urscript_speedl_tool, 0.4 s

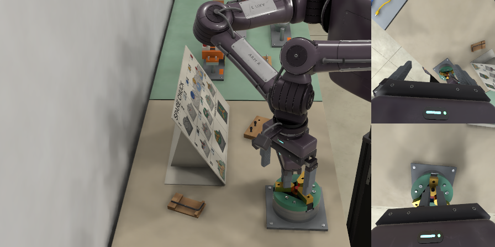R 228 1050 1084, 0 100 0, -8 0 100, 15. L 175 794 839, 0 100 0, -63 0 78, 110. Base. Camera 1161, -3 61 79, 100 5 0

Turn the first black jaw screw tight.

speedl(in_tool([0.000, 0.000, 0.001, 0.01, -0.01, -2.02]), a=5) # right
rq_move(221) # right
speedl(in_tool([0.000, 0.000, 0.000, 0.00, 0.00, 0.00]), a=5) # left
rq_move(0) # left
set_base([0.000, 0.000, 0.000])
